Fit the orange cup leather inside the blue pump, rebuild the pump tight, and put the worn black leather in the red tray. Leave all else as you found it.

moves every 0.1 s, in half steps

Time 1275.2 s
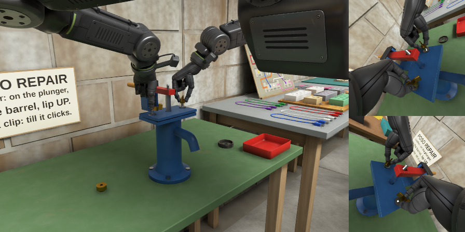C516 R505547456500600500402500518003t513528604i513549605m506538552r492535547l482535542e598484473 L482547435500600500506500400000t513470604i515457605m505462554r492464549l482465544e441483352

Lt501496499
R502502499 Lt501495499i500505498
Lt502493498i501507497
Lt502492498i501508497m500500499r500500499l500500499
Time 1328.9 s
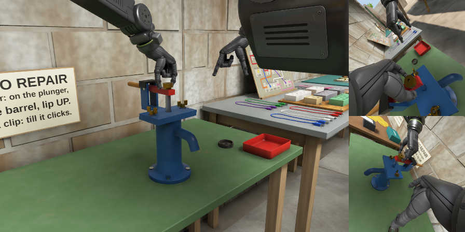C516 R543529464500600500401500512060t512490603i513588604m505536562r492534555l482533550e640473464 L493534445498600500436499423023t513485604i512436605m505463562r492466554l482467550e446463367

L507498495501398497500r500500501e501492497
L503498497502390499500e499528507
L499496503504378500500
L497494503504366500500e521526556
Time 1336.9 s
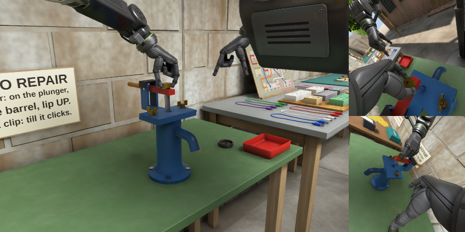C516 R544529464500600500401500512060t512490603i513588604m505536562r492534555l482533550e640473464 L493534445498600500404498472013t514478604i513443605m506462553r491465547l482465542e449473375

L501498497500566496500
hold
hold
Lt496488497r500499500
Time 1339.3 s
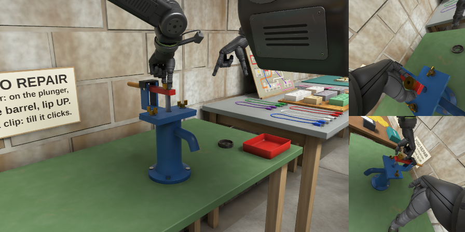C516 R543529464500600500401500512060t512490603i513588604m505536562r492534555l482533550e640473464 L493534445501600499542499409022t513485604i512437605m505464562r492467555l482468549e450460374

L504498500501358502500e603432613
L502498499500358504500e631414613
L499496498500386504500t500495500i500505500e617430586
L498496496500432504500
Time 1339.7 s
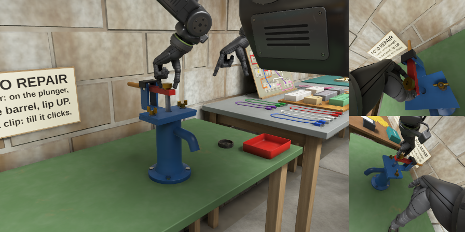C516 R544529464500600500401500512060t512490603i513588604m505536562r492534555l482533550e640473464 L494534445500600500592500461019t513483604i512439605m506464562r492467556l482468550e468448392

Li500505500
Lt500501500i501501500
Lt500493499i501508499m500500499r500500499
L498498496500502500500t500489497i501511497m500500497r500500497l501500498
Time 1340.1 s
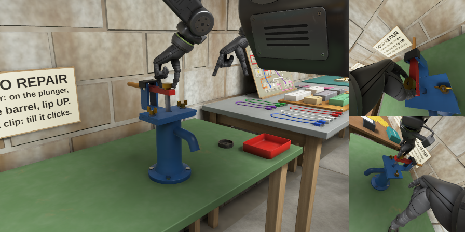C516 R543529464500600500401500512060t512490603i513588604m505536562r492534555l482533550e640473464 L493534445500600500595500468017t513482604i513442605m506464562r492467556l482468550e472446394

L501498497500530500500t500491498i501508498
L499498498500574500500t500489498i501509498m500500497e468484464
L498498496500614500500i501510498m500500497r500500498l501500498e437494437
L500498494500634500500r500500498e403530410
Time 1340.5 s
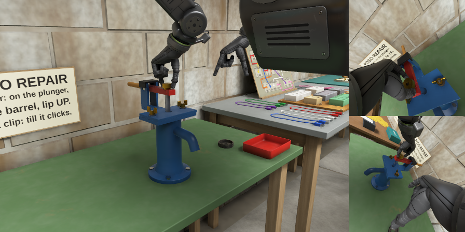C516 R544529464500600500401500512060t512490603i513588604m505536562r492534555l482533550e640473464 L494534445499600499572500431014t514480604i512444605m506463558r492467552l483467547e468444389

L500500494502640499500t500487497i502511497m500500497r500500498l500500498e388562395
L498500494502642499500t499486496i502513496r500500498l500500498e400568394
L496500495502632499500t499485496i503516495m500500497r500500498e429548410
L498500496502618499500t499483495i503518494r500500498l500499498e463518442
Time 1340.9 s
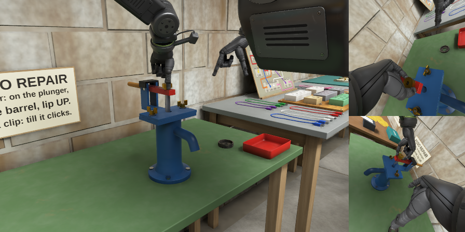C516 R543529464500600500401500512060t512490603i513588604m505536562r492534555l482533550e640473464 L494534445499600498509499400013t515478604i513443605m506463555r492467550l482467545e452453373

L500500496501604497500t498481494i503520493m500499498r500499498
L499498498503592497500e507474495
L498498501504582498500t497483494l500499499
L498498501504574498500r500499499
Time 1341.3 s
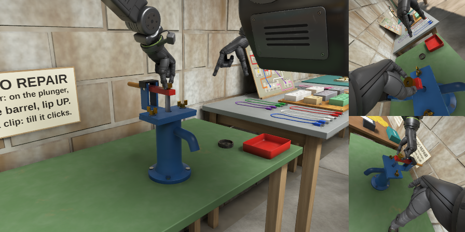C516 R544529464500600500401500512060t512490603i513588604m505536562r492534555l482533550e640473464 L494534445499600499449499414012t518477604i512443605m506463553r492466548l482466543e451451369

L499498498504574498500
L499498498501588497500t492484495i504519494l500499500
L499500498501612497500t490485495r499499499e495598526
L501500497501630497500
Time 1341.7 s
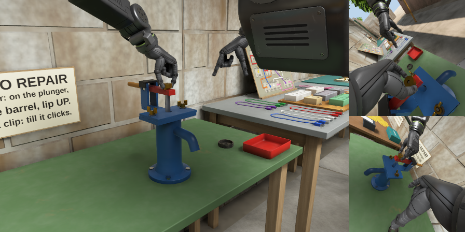C516 R543529464500600500401500512060t512490603i513588604m505536562r492534555l482533550e640473464 L493534445499600500412499452012t520477604i512442605m506463553r492465547l482465543e447466369

L503498497501640497500t488488496i503518494
L504498494501616497500t487489497i503517495r500499500e539542575
L500498500501570497500
Lt486487496i503519494
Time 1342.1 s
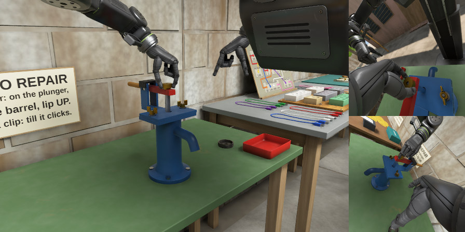C516 R543529464500600500401500512060t512490603i513588604m505536562r492534555l482533550e640473464 L494534445501600500400501509013t515478604i512443605m506463553r491464547l482465543e452475379

Lt492486495i503518494
Lt492487496i503517495
Lt492488496i503516495
hold
hold
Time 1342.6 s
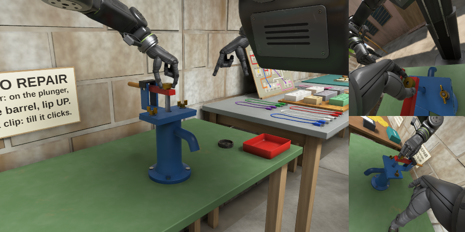C516 R543529464500600500401500512060t512490603i513588604m505536562r492534555l482533550e640473464 L494534445501600500401501510013t514478604i512443605m506463553r491464547l482465543e452475380

Lt492487496i503517495
Ri501501500m500500505
Ri503501500m499505521
Ri505501500m499526537
Ri505500500m500545535
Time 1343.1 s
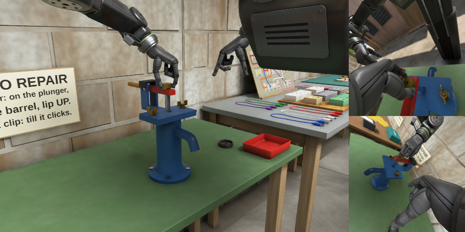C516 R543529464500600500401500512068t512490603i517589604m503550594r492534555l482533550e640473464 L494534445501600500401501510013t514478604i512443605m506463553r491464547l482465543e452475380

Rm500546520
Rm502530505
Rm501513500
hold
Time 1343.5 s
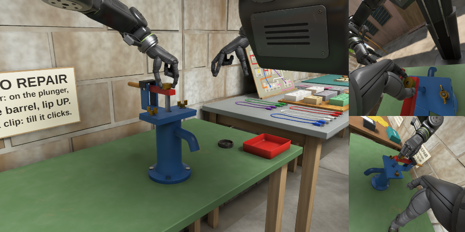C516 R543529464500600500401500512081t512490603i519586605m505588605r492534555l482533550e640473464 L494534445501600500401501510013t514478604i512443605m506463553r491464547l482465543e452475380

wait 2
R503512518502506499500t500504501i501499500m500495500e500514500 Lt496493498i502510498
R506526541502512499500t500509502i501500500m500498500e500516500 Lt499499500i500501500
R511544569500518500500t500504501 Lt500501500i500499500
R514554587501524502500t500503501i500503499m500499500 L499498498501496502500t500502500i500499500
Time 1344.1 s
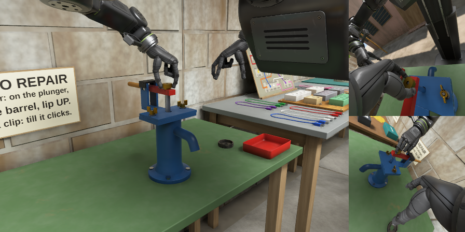C516 R544532470500600500402500518077t512496605i520583606m505587605r492534555l482533550e641475464 L494534445501600500401501510015t514479604i512441606m506463553r491464547l482465543e452476380

R518564596501526502500t500498500i500502499m500498500 L499500498501464502500t499502500i500499500
R517568599502528499500t500499500i500501499 L501500497501426502500t499503500i500498500
R515576595502530499500 L498500496500398500500t499507500i500493500m500501503r500500501l500500501e466468434
R514584587502530499500 L498498494502386499500t499507500i500493500m500501506r500500503l500502504
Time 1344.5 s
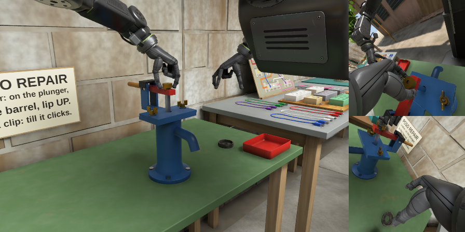C516 R547544487500600500406500533077t512494605i520581607m505585605r492534555l482533550e639479465 L493534445499600500403499477021t513483604i512438606m506463554r491464547l482465543e448473374

R515594578503528501500 L498498496502384499500m500501506r500501503l500501503
R512600566503522501500 L503496497502386499500t500503500i501498500m500500505r500502506l501502504e505404474
R510600550 L504496498501396497500m500500504l501501503e523392497
R508596536 L505496496501406497500l501501503e521422504
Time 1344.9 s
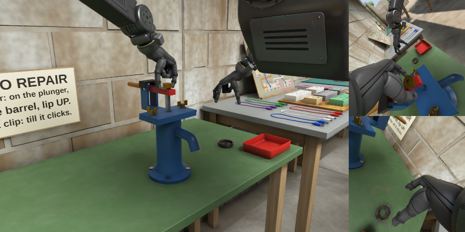C516 R549561499500600500411500546076t512494605i520581607m505585605r492534555l482533550e634485467 L493534445498600500438498421028t513488604i513433606m506464561r492466553l482467548e448459368

R505594524502502499500 L504498494501412497500r500500502e507478501
R502602514 L503498497501404497500l500500501
R499612507 L500490500504404498500
R498618501e450562499 L499468503506430500500
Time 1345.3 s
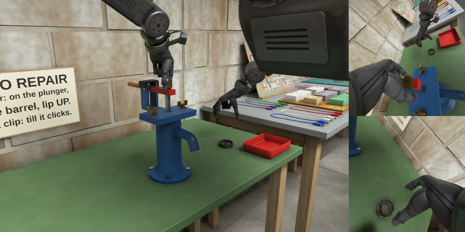C516 R550578503500600500411500546076t512494605i520581607m505585605r492534555l482533550e628493468 L494534444499600498488498401028t513489604i513433606m506464562r492466555l482467550e448458368

R502614499e447560498 L495448498
R503596497e453550496 L485434478
R501570497 L468434455500496500500t500504500i500496500
R498538496 L450454430t500509500i500491500
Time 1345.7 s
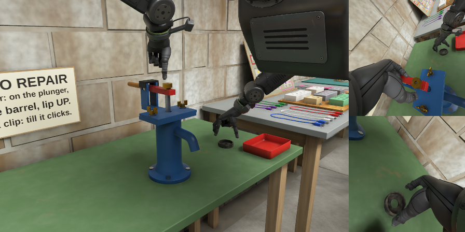C516 R550596503500600500411500546076t512494605i520581607m505585605r492534555l482533550e620502467 L491525442499600501504501400029t513489604i513432606m506464562r492466555l482467550e447454363

L436480412t500514500i500486500
L430498403t500517499i500484498
L429504402t500514499i500488498e477544365
R501498497 L429506402e485558359
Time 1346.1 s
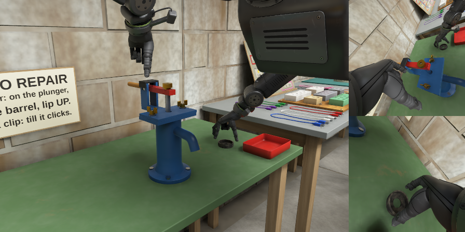C516 R549598503500600501411500546077t512494605i520581607m505585605r492534555l482533550e619503467 L480522427499600501504501400057t513508604i513414604m506464562r492466555l482467550e442457342

L430506403e495570357
L430506403
L435506410
L447506424
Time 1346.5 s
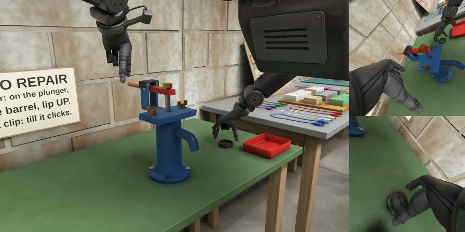C516 R549598503500600501411500546077t512494605i520581607m505585605r492534555l482533550e619503467 L468523411500600501504501400061t513511603i513411604m506464562r492466555l482467550e443469318

L463504446
L479502470
hold
L498500496
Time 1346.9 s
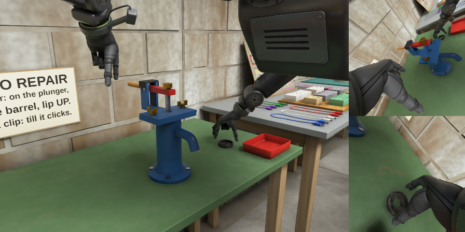C516 R549598503500600501411500546077t512494605i520582607m505585605r492534555l482533550e619503467 L463524405500600500504500400061t513511603i513411604m506464562r492466555l482467550e446473308

L501500497
hold
hold
R501508497
R503522497
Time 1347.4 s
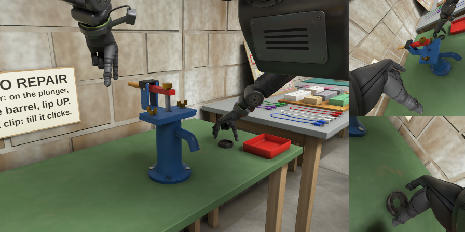C516 R549598503500600501411500546077t512494605i520582607m505585605r492534555l482533550e619503467 L463524404500600500504500400061t513511603i513411604m506464562r492466555l482467550e446474308

R504530498
R502530499
R500520500
hold
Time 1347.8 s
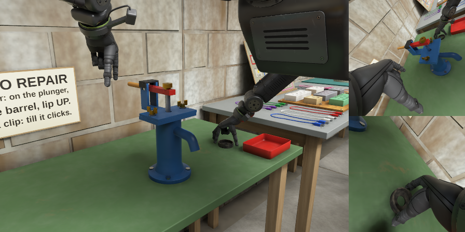C516 R550603503500600500411500546077t512494605i520582606m505585605r492534555l482533550e615506467 L463524404500600500504500400061t513511603i513411604m506464562r492466555l482467550e446473308

R501502497
hold
Rt500503500i500501499m500497500
Rt500504500i500500499m500495500
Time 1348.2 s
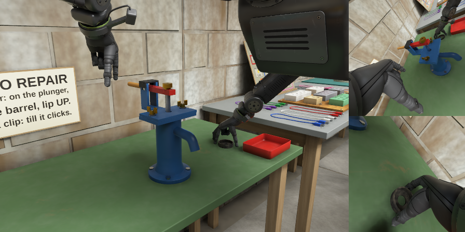C516 R550603503500600501411500546077t512494605i520582606m505585605r492534555l482533550e615506466 L463524404500600500504500400061t513511603i513411604m506464562r492466555l482467550e446474308

Rt500504500i500501499
Rt500503500m500495500
Rt500503500m500495500
Rt500503500m500495500
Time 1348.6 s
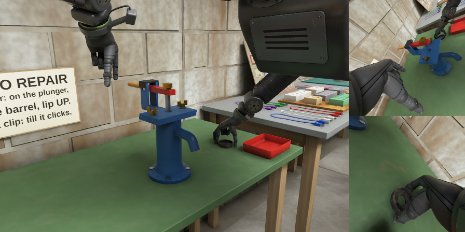C516 R550603503500600501411500546066t513500605i519580607m505578605r492534555l482533550e615506466 L463524404500600500504500400061t513511603i513411604m506464562r492466555l482467550e446474308

Rt500503500i501508498m500495500
Rt500503500m500495500
Rt500503500m500495500
Rt500499500m500499500
